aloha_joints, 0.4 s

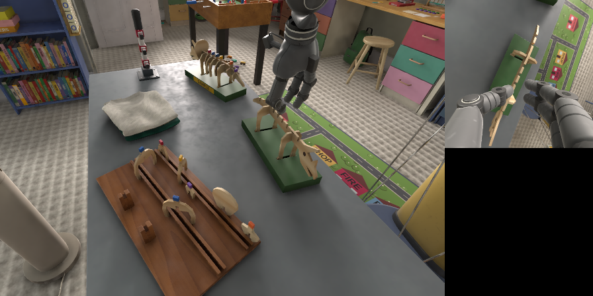R joints 118 24 -128 115 -69 21 -35, 634 -160 177, -15 -20 -97, -86 -45 23, 20, tips 0 -22 176, 15 20 178, -15 20 178. Torso joints 664. Camera 912 325 500, -17 -72 -67, -98 21 2
[2.065, 0.416, -2.233, 2.012, -1.212, 0.363, -0.617, 0.13, 0.000, -0.022, 0.176, 0.015, 0.020, 0.178, -0.015, 0.020, 0.178, 0.664]

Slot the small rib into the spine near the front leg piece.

[2.126, 0.221, -2.286, 2.094, -1.294, 0.214, -0.790, 0.13, 0.000, -0.022, 0.176, 0.015, 0.020, 0.178, -0.015, 0.020, 0.177, 0.665]
